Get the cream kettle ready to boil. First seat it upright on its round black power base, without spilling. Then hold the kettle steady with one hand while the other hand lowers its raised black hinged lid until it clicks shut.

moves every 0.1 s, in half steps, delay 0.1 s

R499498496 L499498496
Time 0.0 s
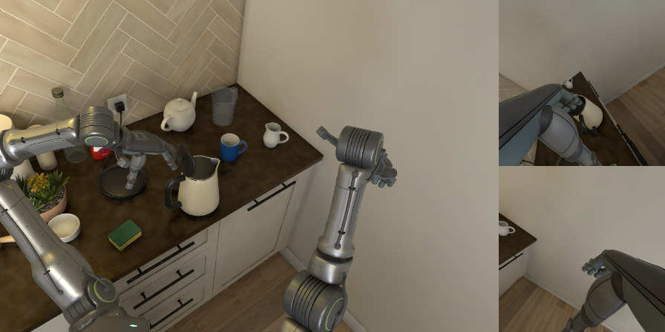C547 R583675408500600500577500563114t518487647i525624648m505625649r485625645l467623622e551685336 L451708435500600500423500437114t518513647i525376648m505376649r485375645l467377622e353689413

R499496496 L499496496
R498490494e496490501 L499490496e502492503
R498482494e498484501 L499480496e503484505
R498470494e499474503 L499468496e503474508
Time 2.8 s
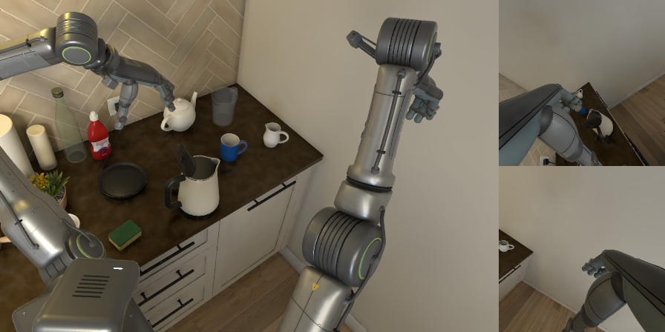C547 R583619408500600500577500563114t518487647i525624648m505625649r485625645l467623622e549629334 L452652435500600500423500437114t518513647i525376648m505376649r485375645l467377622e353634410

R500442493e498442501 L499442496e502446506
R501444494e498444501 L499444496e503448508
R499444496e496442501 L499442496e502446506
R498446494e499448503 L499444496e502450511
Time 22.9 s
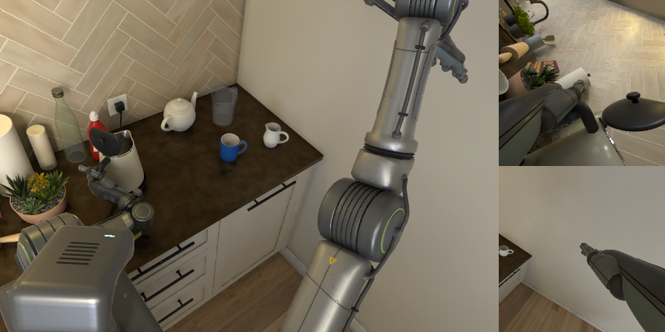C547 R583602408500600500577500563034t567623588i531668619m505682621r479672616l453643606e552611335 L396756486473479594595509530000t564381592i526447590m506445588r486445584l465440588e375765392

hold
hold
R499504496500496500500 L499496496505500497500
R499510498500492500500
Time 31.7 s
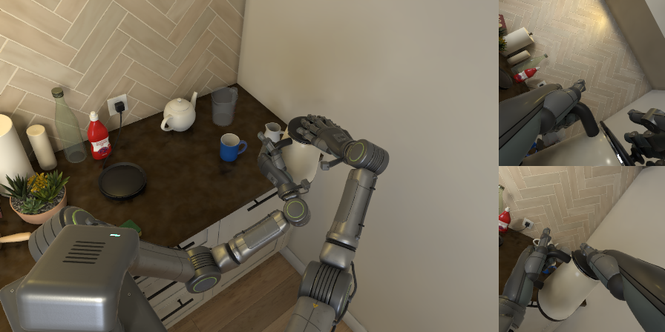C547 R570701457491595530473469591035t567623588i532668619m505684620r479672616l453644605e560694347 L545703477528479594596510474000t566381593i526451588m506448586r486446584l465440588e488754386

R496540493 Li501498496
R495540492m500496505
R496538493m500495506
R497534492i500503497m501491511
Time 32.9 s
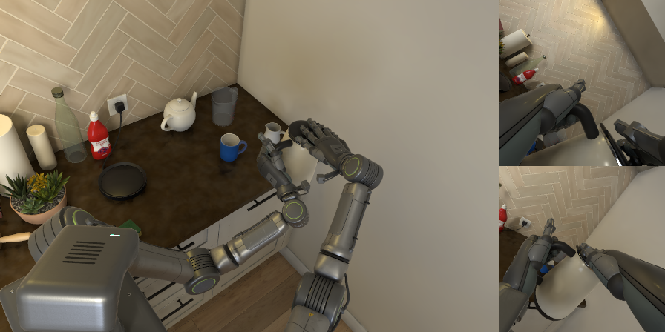C547 R571709458490593535475464590038t567623588i532669617m503689612r479672616l453643606e558704345 L545704477528481594596513474000t566381593i525453589m506448587r486446584l465440588e488755386

R495474492i500504495m506480522
R496456491i500502497m506482520
R497440488i500499501m506481519 L498484497
R504426481m505483516 L491488497m500498497
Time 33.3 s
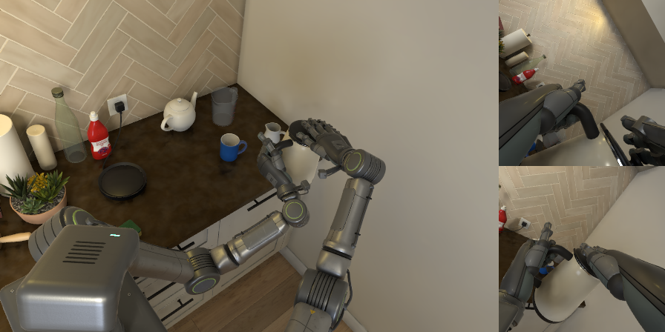C547 R571704458491594533475465590036t567623588i532673613m505681623r479672616l453643606e559701345 L545704477528480594596513474000t566381593i526453588m506449586r486446584l465440588e488754386

R514420467 L482494498501498487500
R535426441m503489509 L470500498500496488500
R554434419m500495504 L458504499499492491500i500498497m500499498
R568446403m497509492 L444506499499492491500t501501501
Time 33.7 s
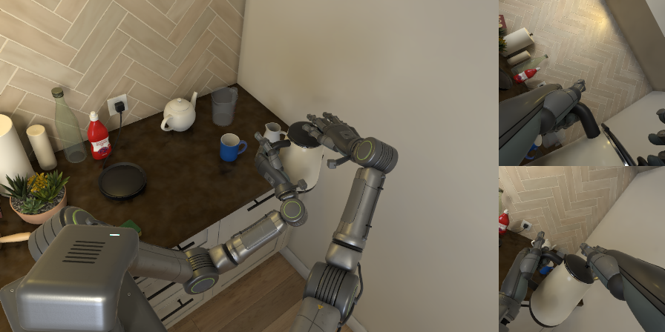C547 R574693452491595530474468591027t567623588i532671615m509665638r479672616l453643606e562693345 L542703477527479594596510475000t566381593i526452586m506449585r486446584l465440588e487755386

R572454398m496514488 L431510500498490494500
R569458402m497512489 L410512502498488494500i501499497
R560462410m499509491 L394514503498488494500t501501500r500500499
R549468425 L378518504499486491500t502500500
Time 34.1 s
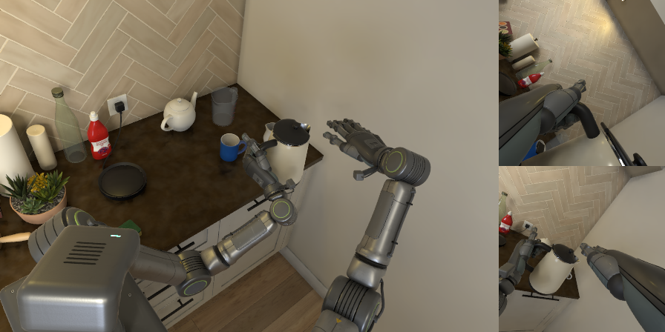C547 R584686439491595530474468591033t567623588i532671615m506677627r479672616l453643605e573694338 L533706478523479595597510479000t567382593i526452586m506449585r486446584l465440588e481759386

R535474444 L371522504499486491500t502500500
R522482464 L364522504502486492500t501500500
L362524505500486493500
L362524505500484493500t501501500
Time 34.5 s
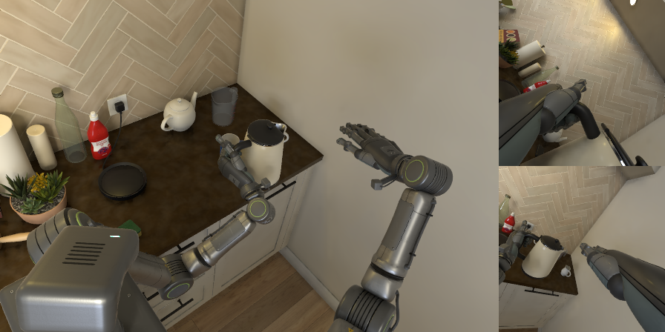C547 R591682429491595530473469591035t567623588i532671615m506682622r479672616l453643605e579694333 L510711480515479597599509486000t569382593i526453585m506449585r486446583l465440588e469767386

L362524505500484493500
L362522505502484492500
L364522504502484492500
L364522504502482492500
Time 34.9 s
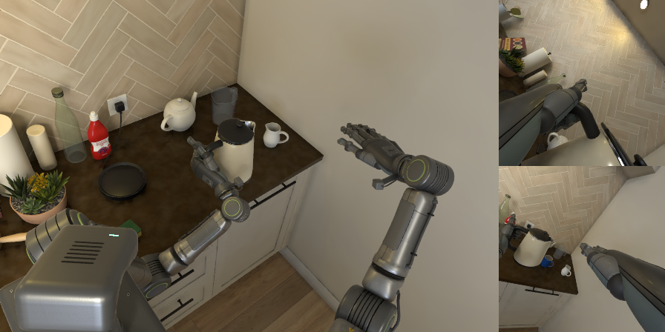C547 R591682429491595530473469591035t567623588i532671615m506682622r479672616l453643605e580693332 L487716482507479598599508494000t570383593i526453585m506449585r486446583l465440588e452773388

L365526503500482493500
L366532504500482493500
L368540503500482493500
L370544502500482493500
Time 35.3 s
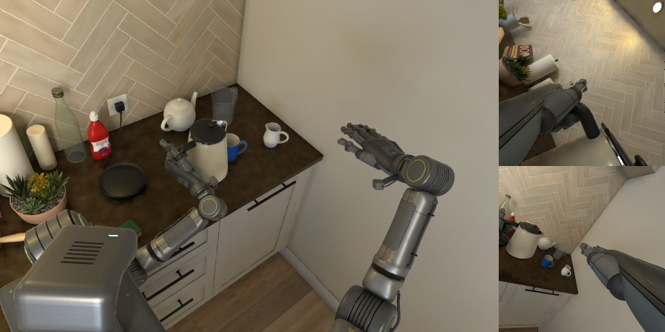C547 R591682429491595530473469591035t567623588i532671615m505682622r479672616l453643605e580693332 L465722483499479598600508503000t570383593i526453585m506449585r486446583l465440588e433775392

L371548501500482493500
L373550500501482494500
L373550500501482494500
L375550499501482494500
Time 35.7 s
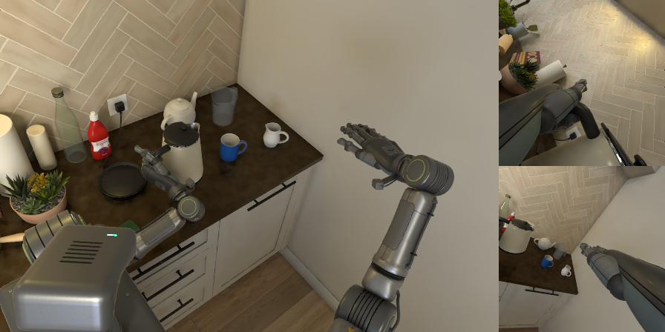C547 R591682429491595530473469591035t567623588i532671615m505682622r479672616l453643605e580693332 L447730484491479597599508511000t570383593i526453585m506449585r486446584l465440588e414775393

L377548499501482494500
L385544499500484493500
L395538500502486492500
L411530499502488492500
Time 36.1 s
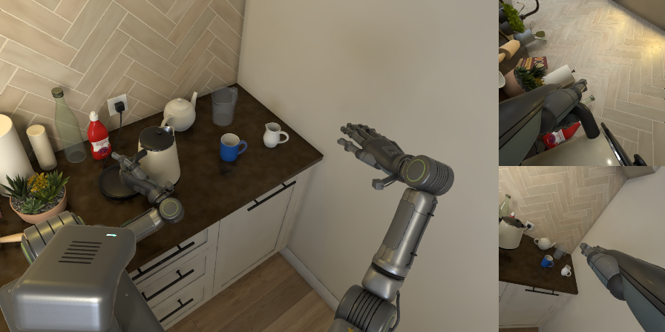C547 R591682429491595530473469591035t567623588i532671615m506682622r479672616l453643605e580693332 L424740485481479596598508521000t570383593i526453585m506449585r486446584l465440588e396773394

L427524498503488493500
Rl500503496 L443518497501490494500
L457510497
L473504496
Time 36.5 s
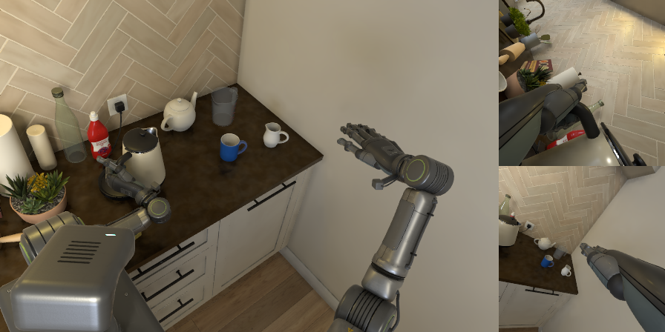C547 R591682429491595530473469591035t567623588i532671615m505682622r479672616l453643605e580693332 L412745486476480595596508526000t570383593i526453585m506449585r486446584l465440588e386769394

L486496497
L496492498503498493500
hold
hold
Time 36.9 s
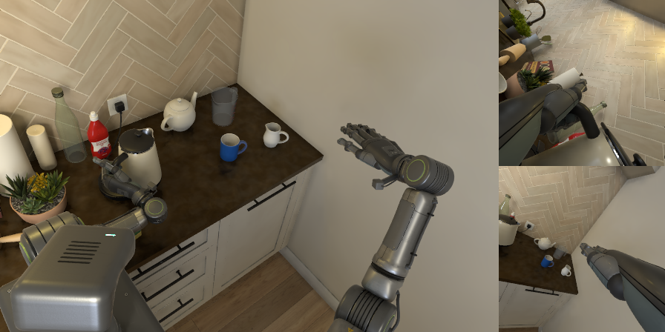C547 R591682429491595530473469591035t567623588i532671615m506682622r479672616l453643605e580693332 L410746486475480595596508527000t570383593i526453585m506449585r486446584l465440588e383768394

hold
hold
L499492496504500495500
R500496493 L501492494
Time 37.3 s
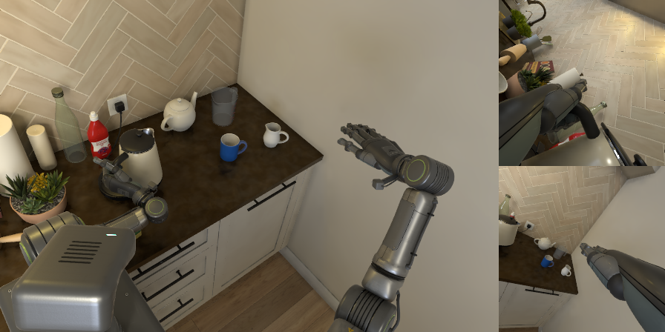C547 R591682429491595530473469591035t567623588i532671615m506682622r479672616l453643605e580693332 L410746486474480595596508528000t570383593i526453585m506449585r486446584l465440588e384768395

hold
L501490494506500494500
L502490496
hold
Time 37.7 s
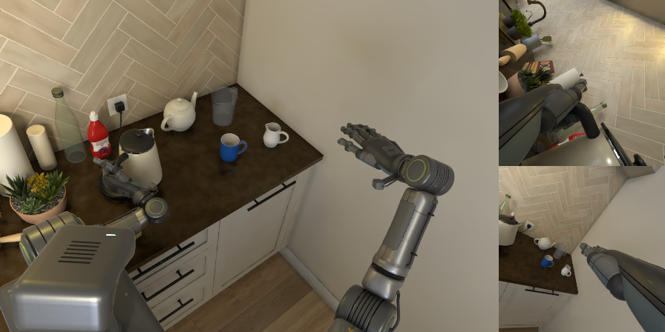C547 R592682429491595530473469591035t567623588i532671615m505682622r479672616l453643605e580693332 L410746486474479594596508528000t570383593i526453585m506449585r486446584l465440588e384768394

hold
L488494496
L476496497
L460500498503498493500
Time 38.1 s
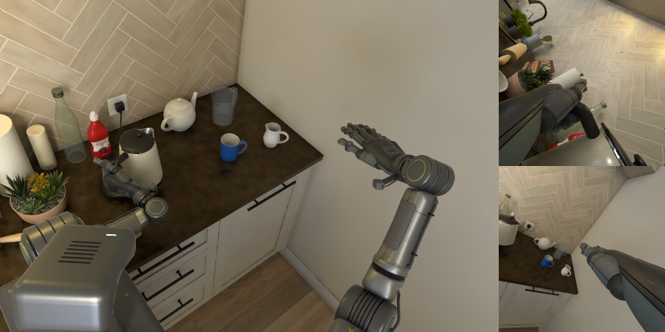C547 R592682429491595530473469591035t567623588i532671615m506682622r479672616l453643605e580693332 L409746486474479594596507528000t570383593i526453585m506449585r486446584l465440588e384768394

L450504500503496493500
L448504501
L451502501
R500498493 L457498500
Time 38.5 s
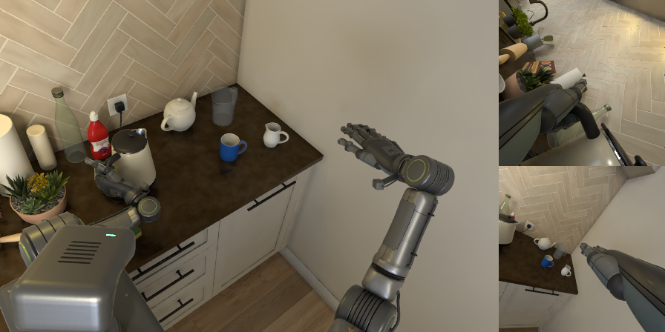C547 R591682429491595530473469591035t567623588i532671615m506682622r479672616l453643605e580693332 L403748487473479594595507529000t570383593i526453585m506449585r486446584l465440588e378766395

L458496499
L460496500
L460498500
L464504500504498495500
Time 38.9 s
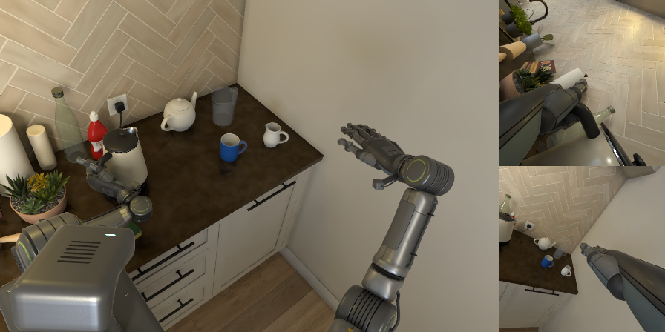C547 R592682429491595530473469591035t567623588i532671615m506682622r479672616l453643605e580693332 L395749488473479594595507529000t570383593i526453585m506449585r486446584l465440588e372762395

L468510499
L479516497
L489520498503500493500
L497520495
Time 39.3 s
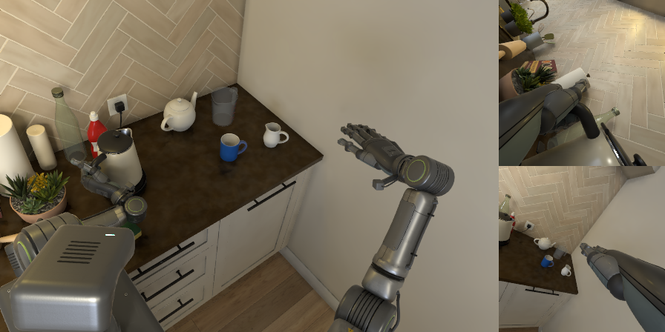C547 R591682429491595530473469591035t567623588i532671615m506682622r479672616l453643605e580693332 L390752488472478594595507530000t570383593i526453585m506449585r486446584l465440588e368760395

L501514494
L501506494
hold
hold
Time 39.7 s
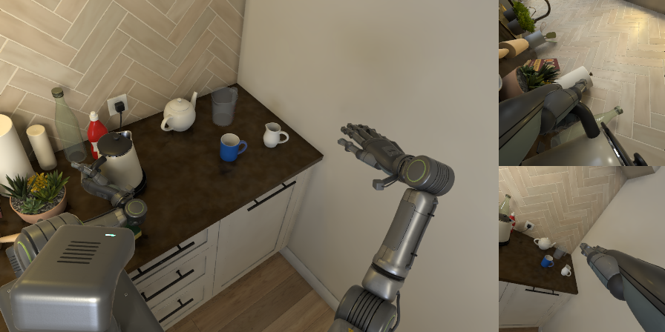C547 R592682429491595530473469591035t567623588i532671615m506682622r479672616l453643605e580693332 L390755488472479594595506530000t570383593i526453585m506449585r486446584l465440588e369762393

hold
hold
L499500496499500503500t501500500i500498502m500498503r500499503l500499502
Lt503501501i500486521m500488525r500494519l499493511
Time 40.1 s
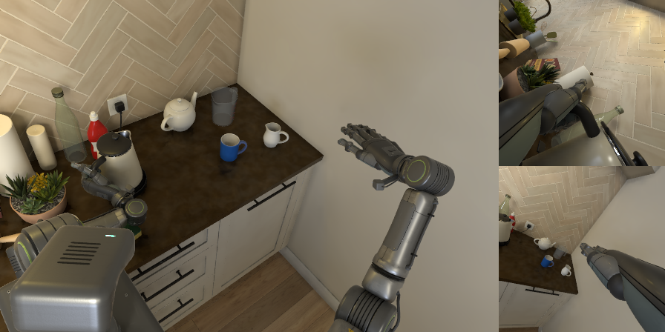C547 R592682429491595530473469591035t567623588i532671615m505682622r479672616l453644605e580693332 L390755488472479594595505530000t570383593i526453585m506449585r486446584l465440588e369762394

L499500496501500502500t505502501i500469534m500468540r499471537l498487515
L498500494t505503501i502461531m499459538r499464535l498485514
Li502467518m498469519r499471519l499488508
Li501484506m501485507r499486506l499491504
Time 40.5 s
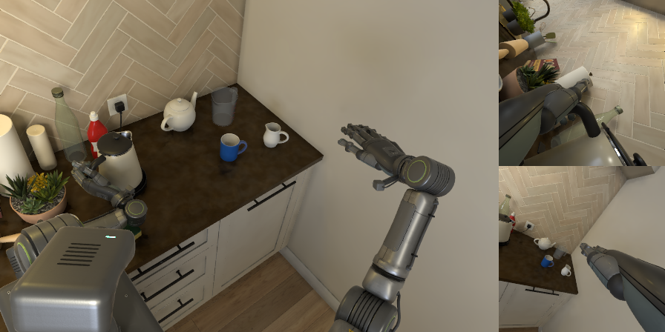C547 R592682429491595530473469591035t567623588i532671615m505682622r479672616l453644605e580693332 L390755488472479594595507530000t575385594i527424619m505420625r486421620l463428603e369762393

Lt501500500i500491502m501491502l499494503
Li500496500
Ll500499501
hold
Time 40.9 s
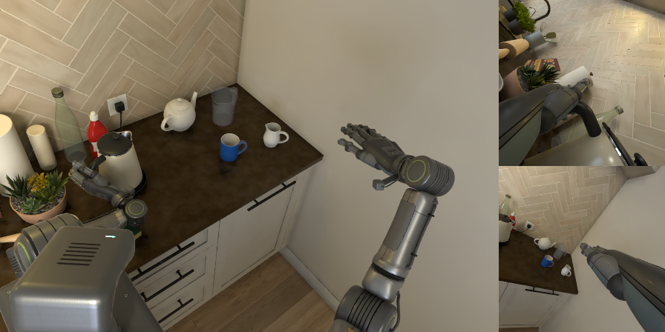C547 R592682429491595530473469591035t567623588i532671615m505682622r479672616l453644605e580693332 L390756488472479594595507530000t577386595i527405625m506401632r485407626l462418609e369762393

hold
hold
hold
hold
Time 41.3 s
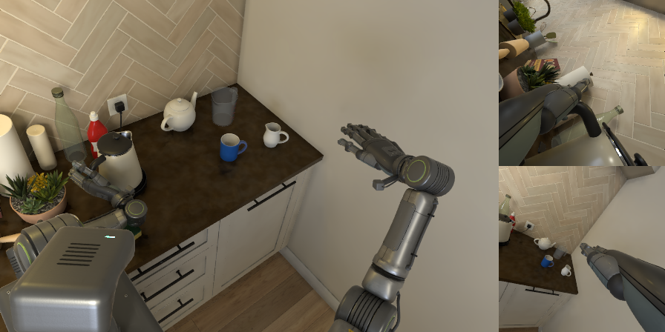C547 R592682429491595530473469591035t567623588i532671615m505682622r479672616l453644605e580693332 L390756488472479594595507530000t577386595i528404625m506400632r485407626l462418609e369762393

hold
hold
hold
hold
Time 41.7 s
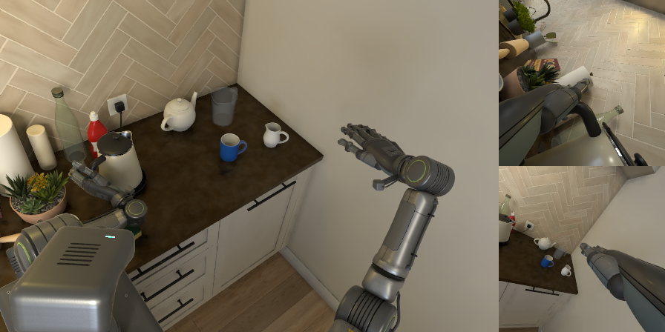C547 R592682429491595530473469591035t567623588i532671615m505682622r479672616l453644605e580693332 L390756488472479594595507530000t577386595i528404625m506400632r485407626l462418609e369762393

L499496491
L497496481
L497498466500498500500
L496498450
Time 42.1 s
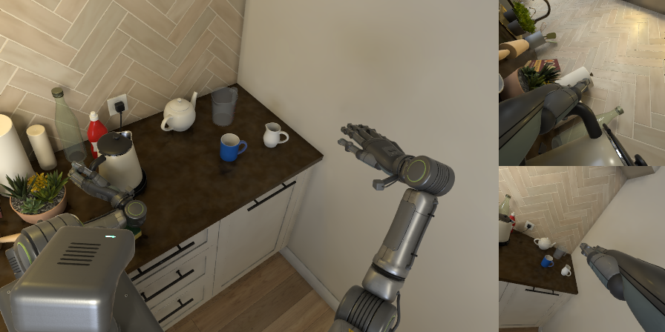C547 R592682429491595530473469591035t567623588i532671615m505682622r479672616l453644605e580693332 L390756487472479594595507530000t577386595i528404625m506400632r485407626l462418609e369762393

L499496441
L503496436500498500500
L516494434
L535490434
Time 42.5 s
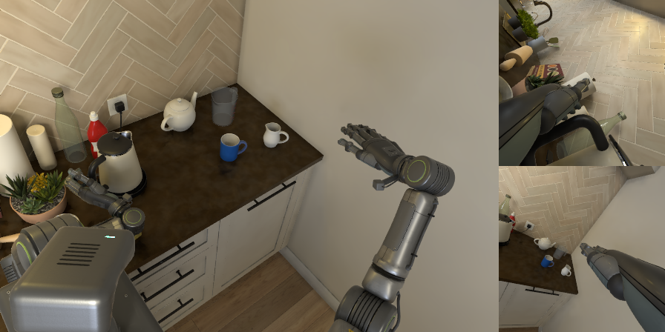C547 R592682429491595530473469591035t567623588i532671615m506682622r479672616l453644605e580693332 L390756478471479594595507531000t577386595i528404625m506400632r485407626l462418609e368764386

L557484438503500501500
L579476446503502501500
L595466452
L605460460
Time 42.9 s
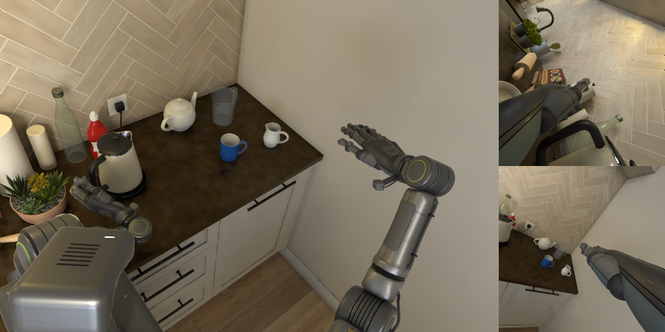C547 R592682429491595530473469591035t567623588i532671615m506682622r479672616l453644605e580693332 L397754469471479593595507531000t577386595i528404625m506400632r485407626l462418609e374770378

L603460463
L597462470
L582466472
L565472479
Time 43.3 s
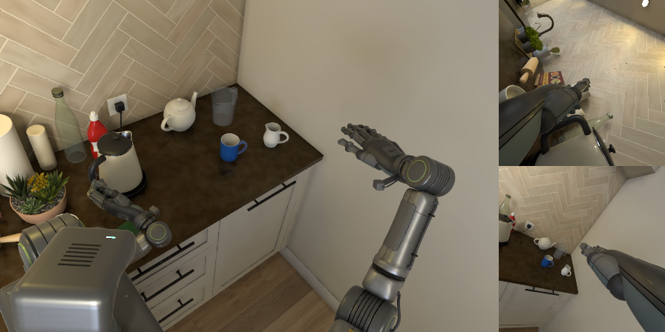C547 R592682429491595530473469591035t567623588i532671615m506682622r479672616l453644605e580693332 L415748463471479594595507531000t577386595i528404625m506400632r485407626l462418609e390777373

L542480484
L523488492
Rl500499501
Rl499502497 L502498496500502500500
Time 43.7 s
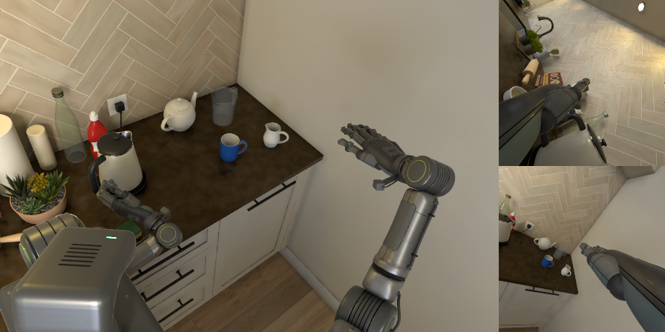C547 R592682429491595530473469591035t567623588i532671615m506682622r479672616l453644605e580693332 L423745461471479593595507530000t577386595i528404625m506400632r485407626l462418609e399780371

Rl499503496
L499498496
hold
hold
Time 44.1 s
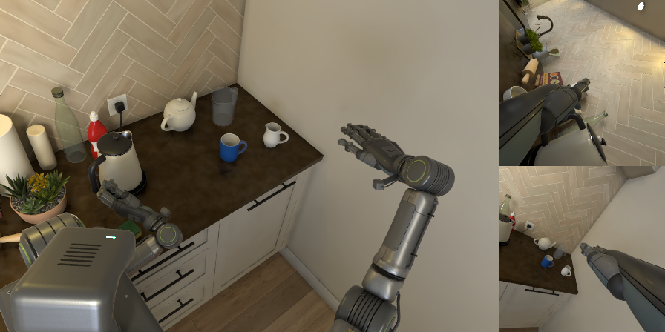C547 R592682429491595530473469591035t567623588i532671615m505682622r479672616l453643605e580693332 L423745461472479594595507530000t577386595i528404625m506400632r485407626l462418609e400780370

hold
hold
hold
hold
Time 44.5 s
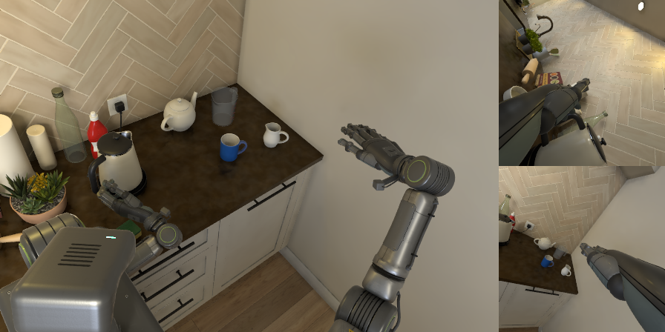C547 R592682429491595530473469591035t567623588i532671615m505682622r479672616l453643605e580693332 L423745461472479594595507530000t577386595i528404625m506400632r485407626l462418609e400780370

hold
hold
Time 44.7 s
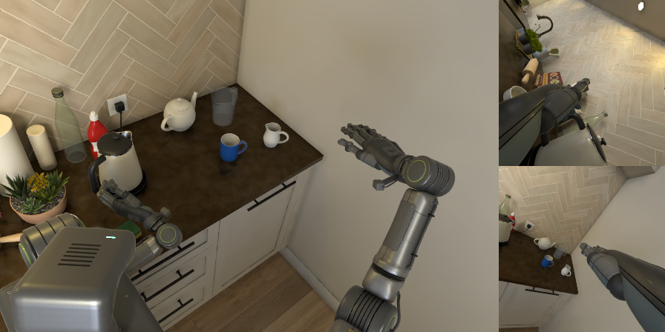C547 R592682429491595530473469591035t567623588i532671615m506682622r479672616l453643605e580693332 L423745461472479594595507530000t577386595i528404625m506400632r485407626l462418609e400780370

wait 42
Rl500499501
Rl500502497
hold
Rl499504495
hold
hold
hold
hold
hold
hold
hold
hold
Rl500499501
Rl500502497
hold
Rl499504495
hold
hold
hold
hold
hold
hold
hold
hold
hold
hold
hold
Rl500499501
Rl500502497
hold
Rl499504495
hold
hold
hold
hold
hold
hold
hold
hold
hold
hold
hold
hold
hold
Rl500499501
Rl500502497
hold
Rl499504495
hold
hold
hold
hold
hold
hold
hold
hold
hold
hold
hold
Rl500499501
Rl500502497
hold
Rl499504495
hold
hold
hold
hold
hold
hold
hold
hold
hold
hold
hold
hold
Rl500499501
Rl500502497
hold
Rl499504495
hold
hold
hold
hold
hold
hold
hold
hold
hold
Rl500499501
Rl500502497
hold
Rl499504495
done
